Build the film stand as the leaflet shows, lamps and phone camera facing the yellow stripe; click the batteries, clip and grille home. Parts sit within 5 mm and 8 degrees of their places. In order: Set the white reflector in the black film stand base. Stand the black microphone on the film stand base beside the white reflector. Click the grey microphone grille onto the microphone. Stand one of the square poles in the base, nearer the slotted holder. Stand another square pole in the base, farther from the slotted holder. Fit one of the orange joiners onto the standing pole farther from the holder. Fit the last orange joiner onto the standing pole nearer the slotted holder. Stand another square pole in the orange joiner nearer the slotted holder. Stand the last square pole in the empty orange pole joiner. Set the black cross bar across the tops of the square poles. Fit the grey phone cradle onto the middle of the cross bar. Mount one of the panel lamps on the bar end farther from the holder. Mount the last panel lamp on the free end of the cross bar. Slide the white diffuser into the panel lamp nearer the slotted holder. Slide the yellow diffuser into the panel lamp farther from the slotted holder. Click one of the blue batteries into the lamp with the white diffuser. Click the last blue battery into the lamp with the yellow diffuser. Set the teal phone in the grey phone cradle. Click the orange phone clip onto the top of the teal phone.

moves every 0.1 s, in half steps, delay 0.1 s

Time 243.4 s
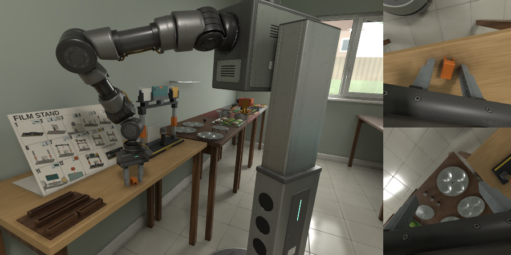C513 R558516592500600500415500447110e616431582 L450604435500600500423500436044e422487403

L500500500500500500460
L502500499500500500460
L502498499500500500462
hold
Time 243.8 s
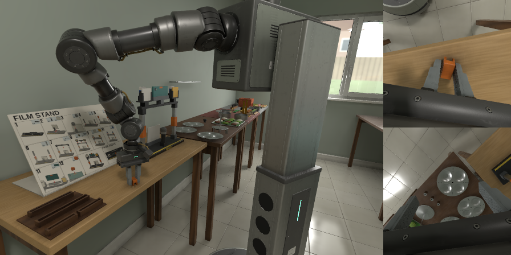C513 R558516592500600500415500447110e616431582 L450604435500600500423500436017e422487403

hold
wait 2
L501488502
L501474504500502500500
L500454513500504500500
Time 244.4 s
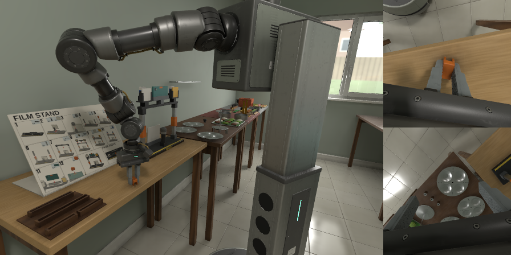C513 R558516592500600500415500447110e616431582 L450603435500600500423500436017e422485402

L502436522500508500500
L504418539500514500500
L505408553500520500500
L506408563497522500500
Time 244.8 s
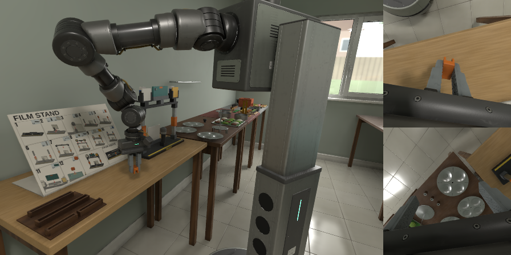C513 R558516592500600500415500447110e616431582 L451586442500600501417500444017e421479402

L505408569497524500500
L505408571498524501500
L505408571500526500500
L507410570500526500500e488452570
